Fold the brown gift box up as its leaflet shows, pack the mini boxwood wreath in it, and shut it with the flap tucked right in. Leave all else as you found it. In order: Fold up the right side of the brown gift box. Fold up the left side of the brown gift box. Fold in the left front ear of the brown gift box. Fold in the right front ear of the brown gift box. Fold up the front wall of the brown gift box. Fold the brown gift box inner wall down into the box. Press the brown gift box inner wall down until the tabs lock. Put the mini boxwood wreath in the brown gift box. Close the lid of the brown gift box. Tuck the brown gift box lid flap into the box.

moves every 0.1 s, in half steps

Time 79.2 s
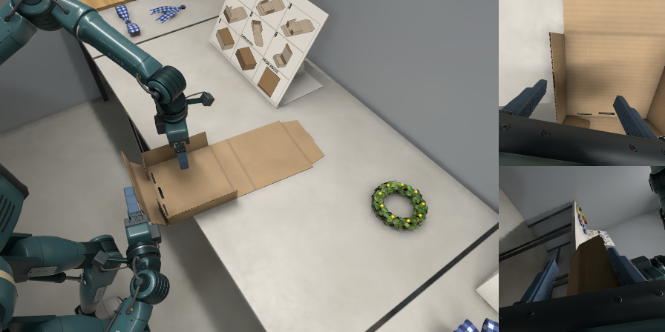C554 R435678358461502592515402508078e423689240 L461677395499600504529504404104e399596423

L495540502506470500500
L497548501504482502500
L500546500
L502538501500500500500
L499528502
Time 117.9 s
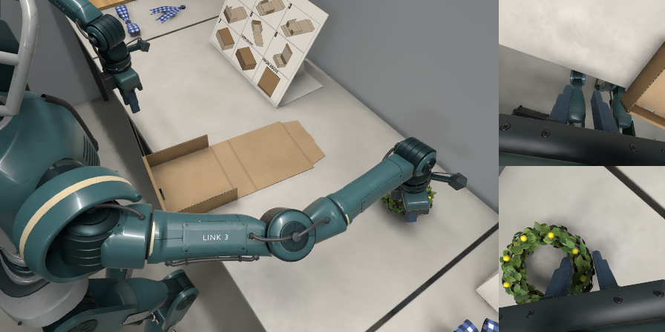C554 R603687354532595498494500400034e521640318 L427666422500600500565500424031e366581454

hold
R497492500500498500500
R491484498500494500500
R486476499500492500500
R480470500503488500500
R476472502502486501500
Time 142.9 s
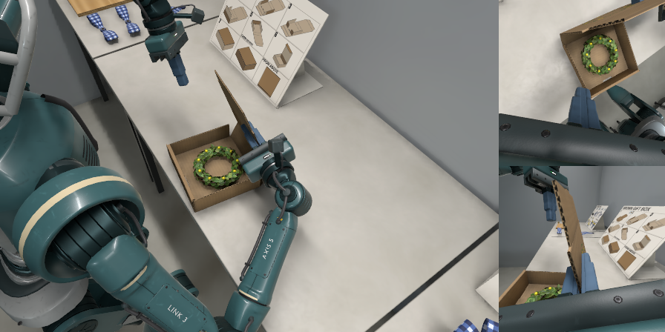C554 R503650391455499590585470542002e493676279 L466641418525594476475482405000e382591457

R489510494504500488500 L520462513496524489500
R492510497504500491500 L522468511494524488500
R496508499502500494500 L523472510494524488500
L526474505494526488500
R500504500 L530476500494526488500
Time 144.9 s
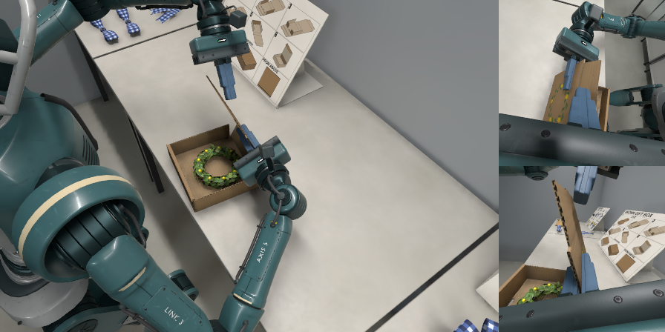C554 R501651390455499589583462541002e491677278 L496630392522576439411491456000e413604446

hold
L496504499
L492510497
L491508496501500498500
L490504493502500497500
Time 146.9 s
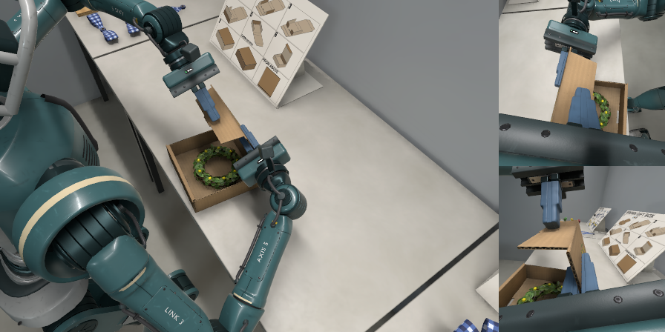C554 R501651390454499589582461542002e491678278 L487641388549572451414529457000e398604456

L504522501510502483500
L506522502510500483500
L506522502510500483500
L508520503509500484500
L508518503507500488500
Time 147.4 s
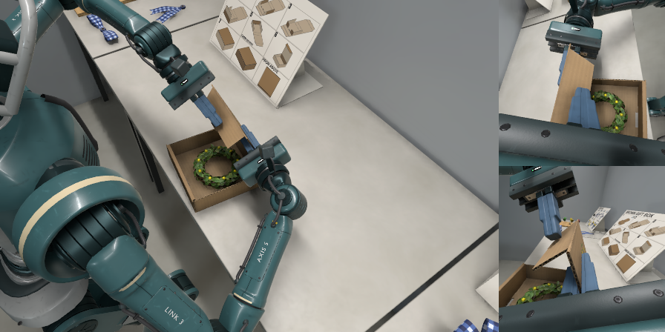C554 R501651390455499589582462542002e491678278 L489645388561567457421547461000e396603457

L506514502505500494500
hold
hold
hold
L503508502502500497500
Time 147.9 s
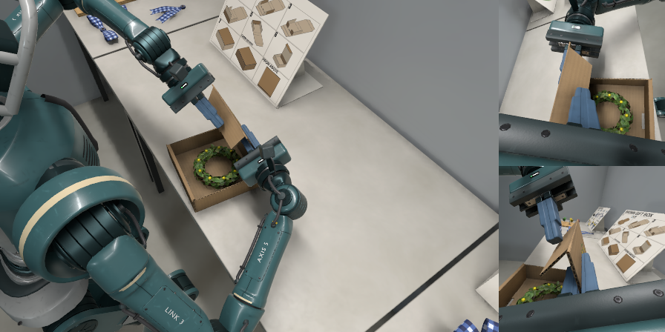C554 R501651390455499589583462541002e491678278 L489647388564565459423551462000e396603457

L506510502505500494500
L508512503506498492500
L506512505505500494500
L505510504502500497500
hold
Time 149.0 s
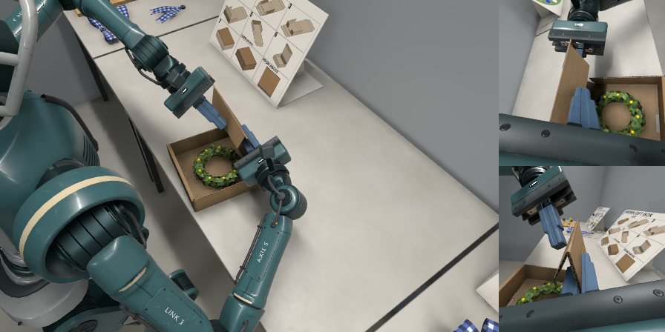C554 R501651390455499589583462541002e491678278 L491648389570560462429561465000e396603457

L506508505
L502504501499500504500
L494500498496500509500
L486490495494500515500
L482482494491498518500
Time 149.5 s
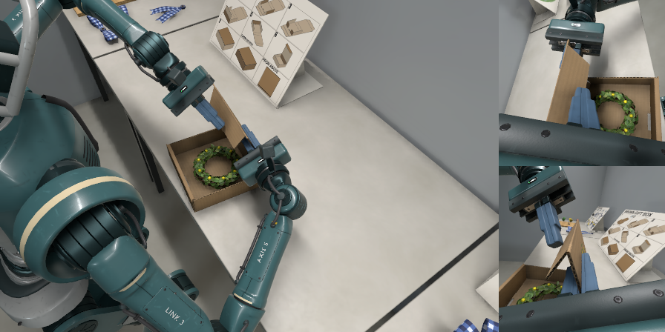C554 R501651390456499590583463541002e492678278 L489647388565564460424553463000e396602457

L485472494490498520500
L489468494490500520500
L494466495491502518500
L498464499492500517500
L503464500492500517500
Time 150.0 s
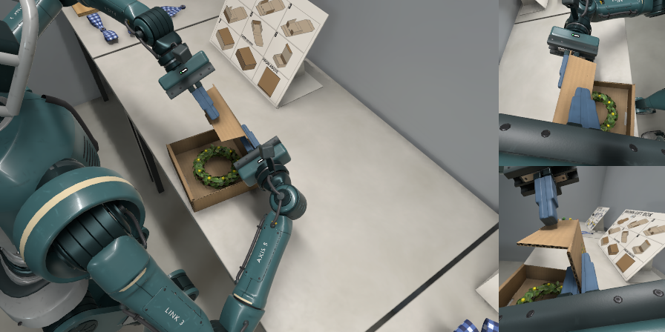C554 R501651390456499590583462541002e491678278 L487638388553571454416536458000e396600456

L506466499493500512500e512488491
L504478501495500506500
hold
L500500500
hold
R500502500500500500500
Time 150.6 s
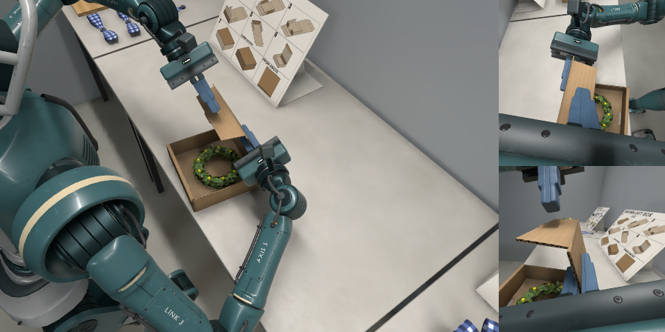C554 R501651390456499590583462541002e491678278 L488635387550572452415531458000e398599455

R497502498501500496500 L494502498502500501500
R492504497502500494500 L488506496500500503500
R489508494506500489500 L479510494499500504500
R483512492509500482500 L473514492498500506500
R478516489511500476500 L475516494499500504500
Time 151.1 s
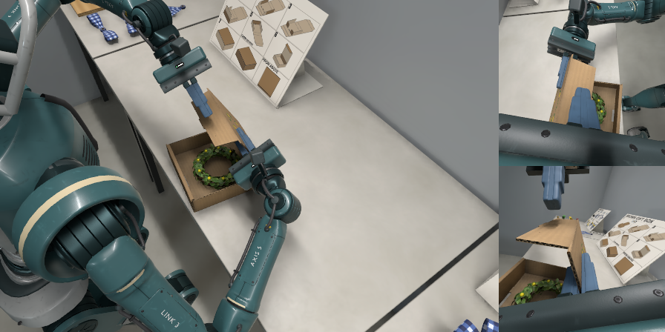C554 R498653388456500590578451538002e488679277 L483637386547574452414528458000e396599455

R476522489513500472500 L478518493499500504500
R474526488514500468500 L479520494499500504500
R474530488515498466500 L480520497499498504500
R476534489515498466500 L481522498499500504500
R476536489515500466500 L481522498499500504500
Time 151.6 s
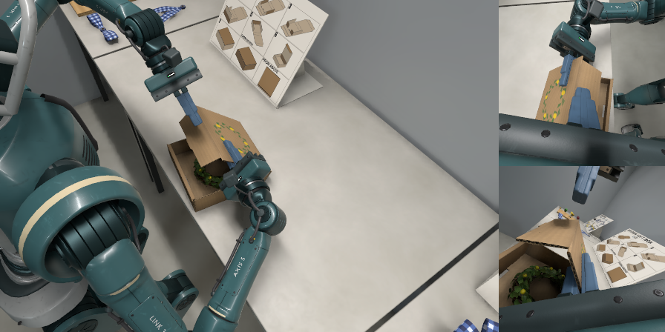C554 R490660385455500589559424529002e478684275 L477643385545575452413524457000e394600457

R480536490514500468500 L483524500499500504500
R483534492515500471500 L483526500499500504500
R486530495511500476500 L486530499
R490526497509500482500 L489530502500500503500
R494518498505500486500 L490526503
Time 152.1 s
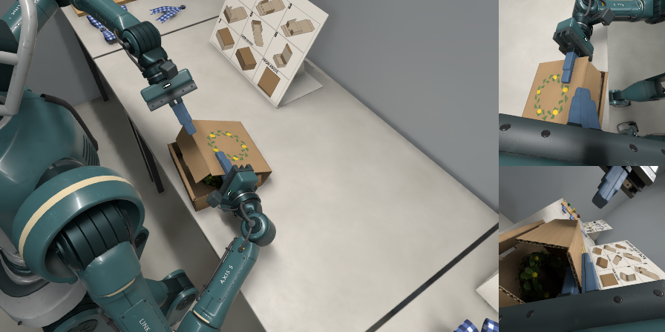C554 R486667383456500590538410519002e469688274 L473650385543576452412521457000e392602458

R497512498503500492500 L493518502
L497510500
hold
R500502500
hold
L502500501
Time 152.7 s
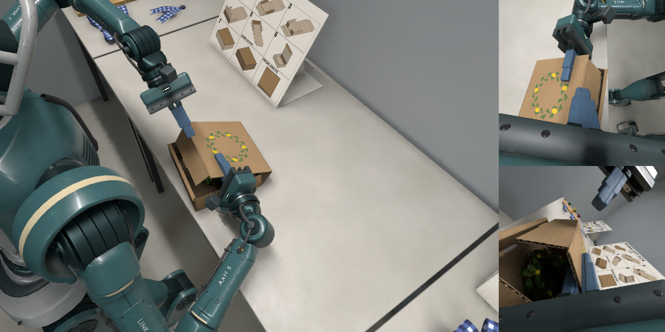C554 R486668382456500590536408518002e468689274 L472652385543576452412521457000e392603459

R500504500500500500500 L503506502500500503500
R498506499501500496500 L505512504
R498510499502500494500 L506520505499500504500
R497512498503500492500 L510524507499500504500e510506497
R497514498504500491500 L510526507501500506500
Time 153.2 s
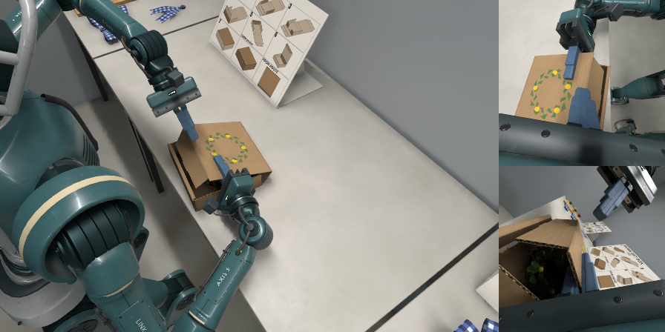C554 R485670382456500590530406515002e466689274 L474657386540578451412518457000e393605459

R497514498503500492500 L508524506501500506500
R497512498503500492500 L508526506
R497510498502500494500 L508526506499500504500
R495508496502500494500 L508520506
R494506495501500496500 L505514506500498503500
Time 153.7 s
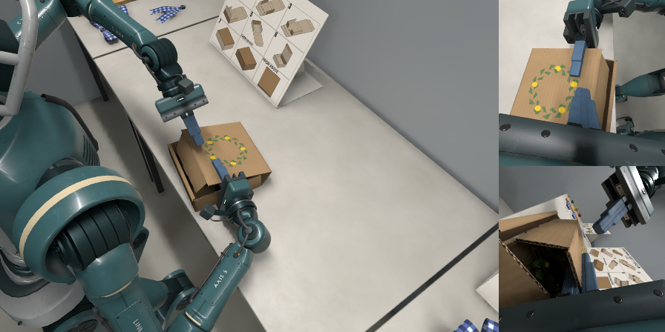C554 R484673381456500590523403512002e463690274 L476663388537579451411514457000e396608458

L500508503
R498500499500498500500 L500502500
hold
hold
R498502499501500498500 L497504498
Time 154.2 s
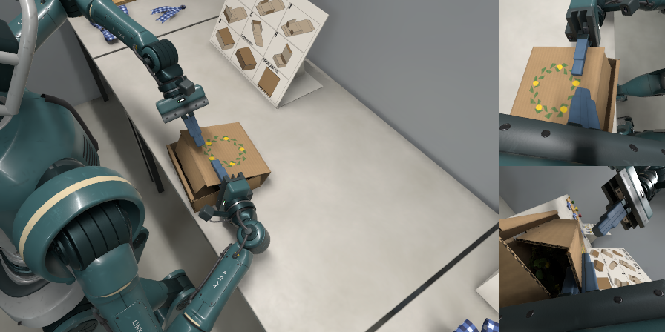C554 R484673381455500589522403511002e463690274 L476663388537580452411514456000e396608458

R494502498 L491508496
R491500496500500497500 L488510493
R489500494501500496500 L486510492
R488500493 L485512494
R485500494502500497500 L483514492
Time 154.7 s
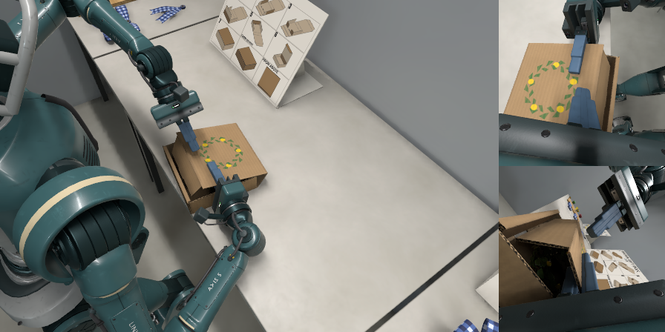C554 R481673380456500590520403510002e460690272 L473667386537580452411514456000e395609459

R486500495 L485512494
R488500496 L486512495
R491500496500498497500 L490510497
R495502496 L492506497
R497502498501500498500 L497504498
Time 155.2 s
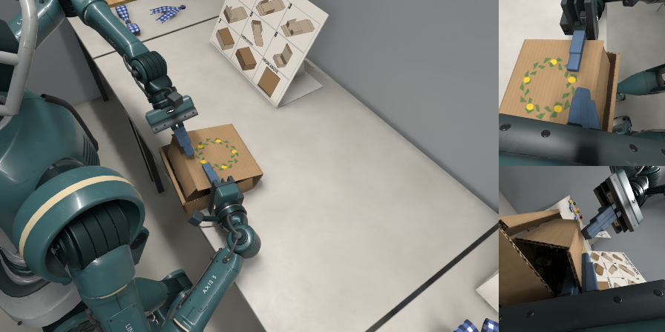C554 R478673379455501589518402510002e458690271 L470669385537580452411514456000e394609459

hold
hold
hold
L504494488498502499514
L504490478497502498528
L499490482497500498500
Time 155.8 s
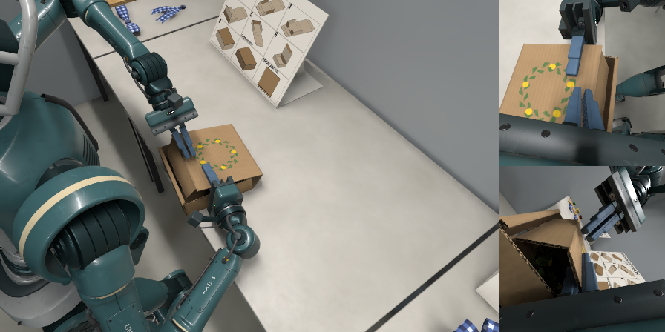C554 R478673378455500589518402509002e457690271 L470668383537579450411514457009e396609459

L492492491496500495533
L486496495497500490500
L485500496497502488529
L484506495497502488500
L480512493498502486525
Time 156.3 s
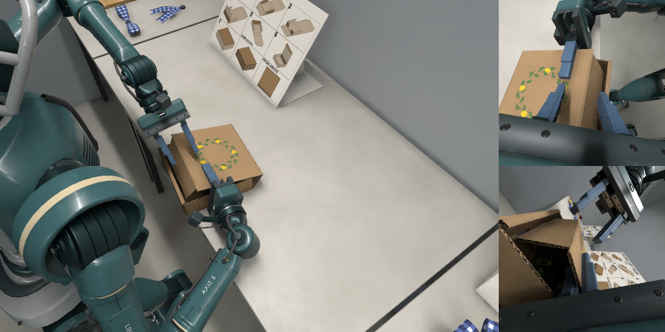C554 R478673378455500589518402510002e458690271 L467668381543574448412521457054e392609460

L480512490501502486500e486496505
L480512490501502486500
L486512492503502482500
L489512494506502479500
L494512498507502478500
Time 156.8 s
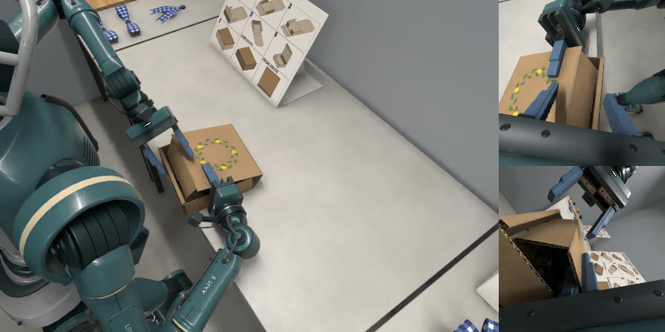C554 R478673378455500589518402509002e458690271 L462671378554567449416536459070e388613462

L498512499507502478500
L500512500507500480500
Re498500499 L500512500506500482500e489542504
L500508500504500488500
L500506500502500494500
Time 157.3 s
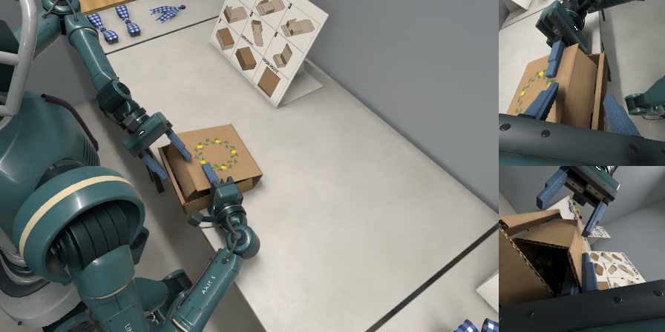C554 R478673378455500589518402509002e458690271 L462674378564560452423552462070e385625464

hold
hold
hold
R500500500500500500515
R500500500500500500509
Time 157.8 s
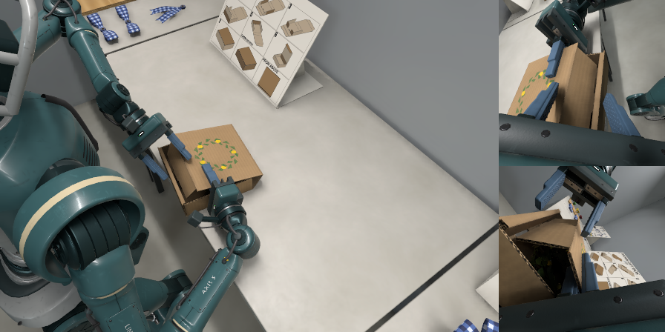C554 R478673378455500589518402510006e458690271 L462674378565559452424553463070e384626464

hold
hold
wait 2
R506500489
R512498477
R519500462
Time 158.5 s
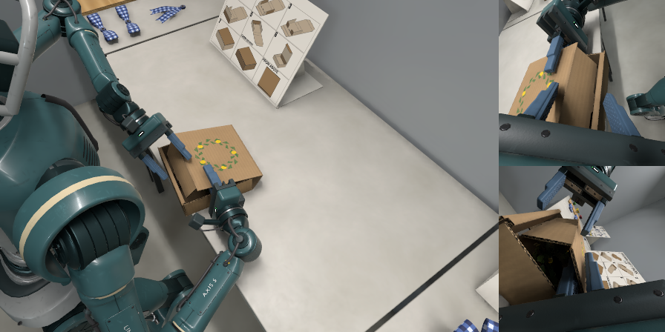C554 R479673376455500589518402509011e457689269 L462674378565559452424553463070e384626464

R526502449
R529502445
R530500447498500499500
R532498461496500495500
R538496479492498491503
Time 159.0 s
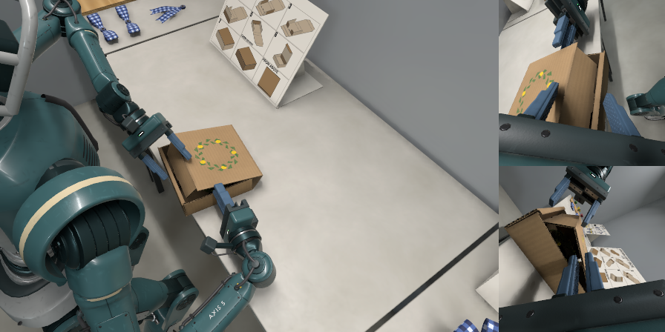C554 R487673363456502590516402511011e457685263 L462674378565559452424553463070e384626464

R546496495485498486500
R555496507483498482486
R558498516482498481500
R556500525480498480500
R555502529480498480500
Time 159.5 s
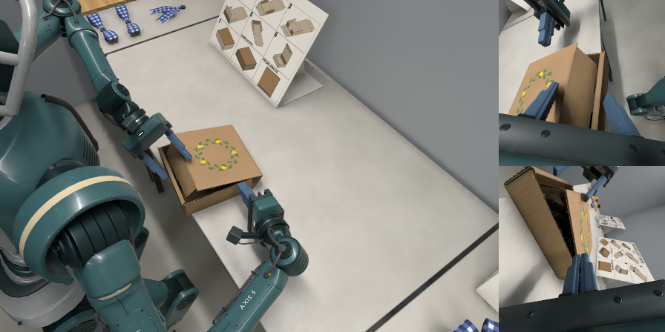C554 R502673365455524586500404527000e476679265 L462674378565559452424553463070e384626464

R554504531480498480500
R551506536478498479500
R546506542480498477500
R534508548484498481500
R524512551486498485500
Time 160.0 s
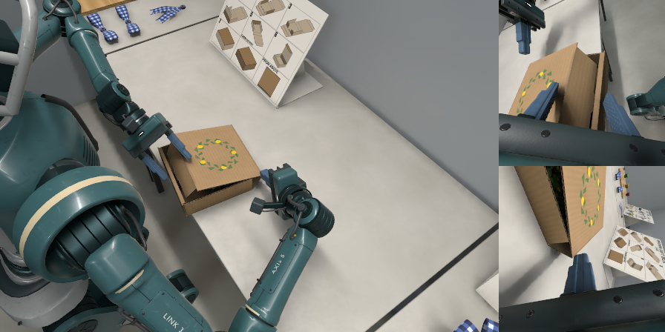C554 R514674376460547578481412544000e495671273 L462674378565559452424553463070e384626464

R513514550490500490500
R502514544494500495500
R497510528497500498500
R498502509
hold
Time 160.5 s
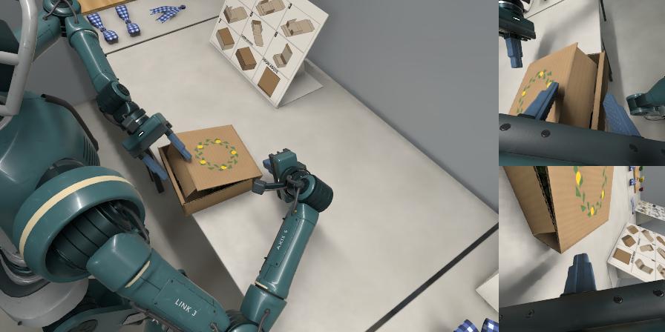C554 R516677385462554575476416549000e500670281 L462674378565559452424553463070e384626464

hold
R497506508
R492512517
R487518528
R482522534
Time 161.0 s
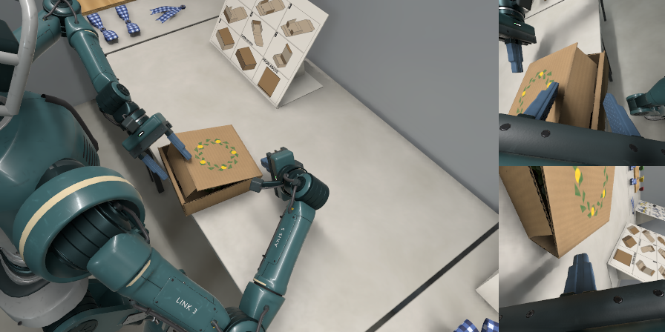C554 R514679388462554575476416548000e500672283 L462674378565559452424553463070e384626464

R479524537
R478522536
R481518528
R487512520
R494508511
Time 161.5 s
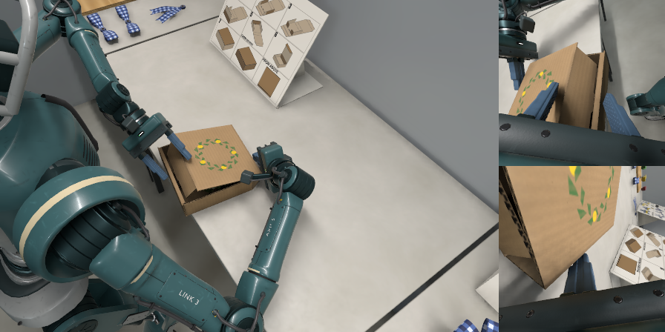C554 R509685397462554575477416548000e499676289 L462674378565559452424553463070e384626464

R498502503
hold
hold
L502500501
L503500502
L506500502
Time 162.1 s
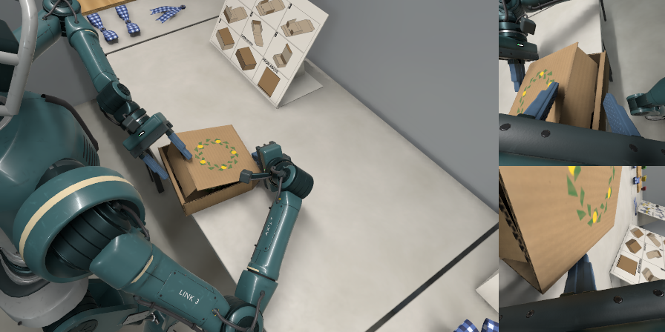C554 R509685397462554575476416548000e499676289 L462674379565559452424553463071e384626464

L508500503
R500498500 L509500504
R500496500 L511500506
R500494500 L512500507
L515500506
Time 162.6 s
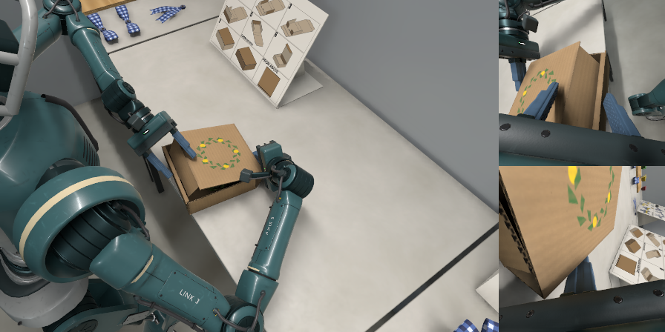C554 R509684397462554575476416548000e499676290 L465674380564559452424553463071e385624464

R498496499 L515500506
R498496499 L515500506
L514500508
L514498508
R497500500 L512500507
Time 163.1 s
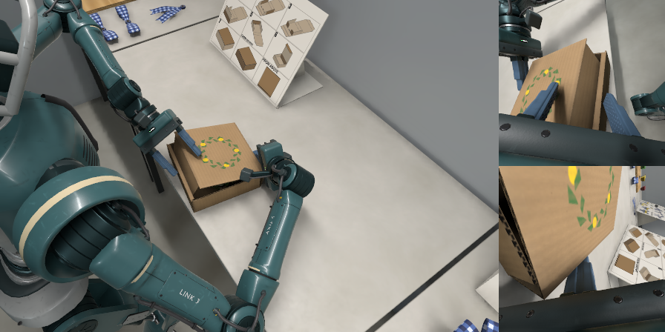C554 R509683397463554576476416548000e500675289 L468674381564560452423552463071e387622463

L512500504
hold
R498502499 L506500502
hold
L505500504501498498500
hold
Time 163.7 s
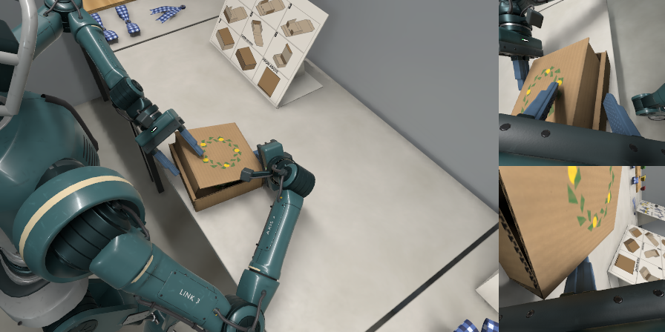C554 R510683397463554576476416548000e500675290 L469674382564560452423552463071e388622463

hold
hold
L508502503
L509506504
L510510507
L510514507
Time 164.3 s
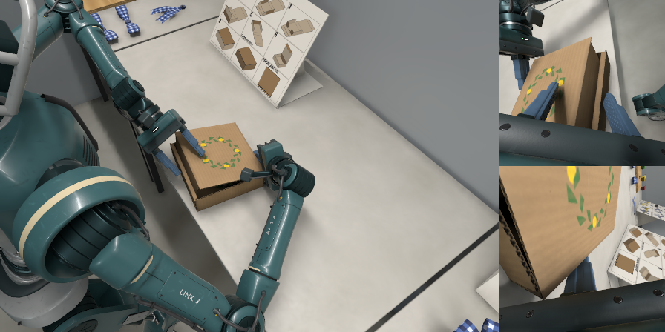C554 R510683397463554576476416548000e500675290 L470675382564560452423552463071e388622463

L506516505
L505518504
L505518504
L504518501
R497500500 L504518501
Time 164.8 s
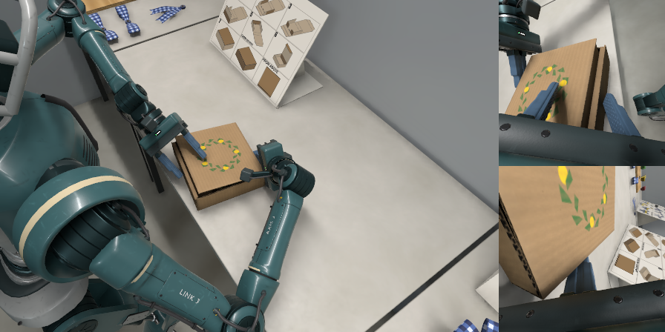C554 R509683397463554575476416548000e500675289 L470679382564560452424552462071e388626463

L504516501
L503514502
L503514502
L503512502
L503510502
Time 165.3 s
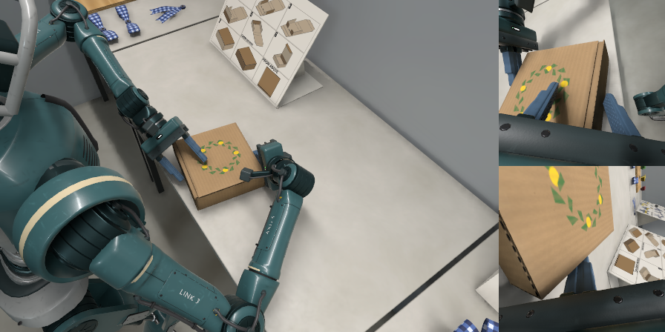C554 R509683397463554576476416548000e500675289 L470682382564559452424553463071e388629463

hold
L503508502
hold
hold
L503510502
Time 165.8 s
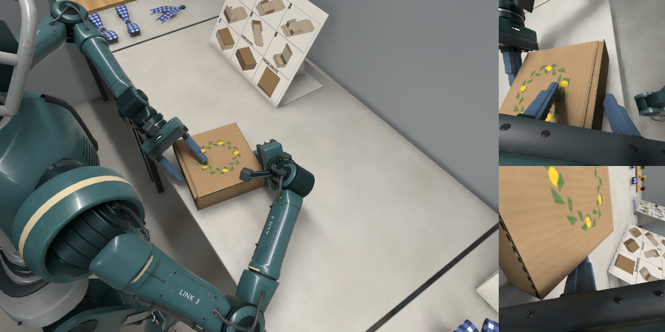C554 R509683397463554576476416548000e500675289 L470682382565559452424553463071e388630463

hold
hold
L503512502
hold
hold
